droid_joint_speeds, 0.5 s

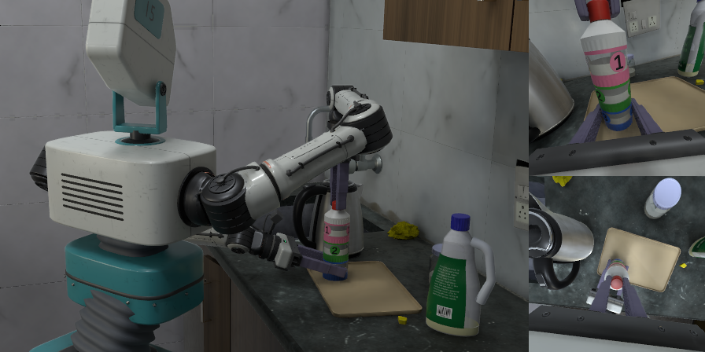R joints 119 34 -109 78 114 -92 80, 527 -217 198, 1 1 -100, -64 -77 -1, 26. L joints 50 7 -80 87 0 -31 -127, 531 -222 30, 59 -74 -30, -78 -62 0, 62. Torso joints 345. Base. Camera -936 -980 657, 81 54 -23, 56 -83 1

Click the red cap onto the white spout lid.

[-0.05, 0.00, -0.01, 0.01, -0.02, 0.04, 0.00, 0.86, 0.01, 0.00, 0.00, -0.01, 0.01, 0.00, 0.00, 0.58, -0.002, 0.000, 0.000, 0.000]
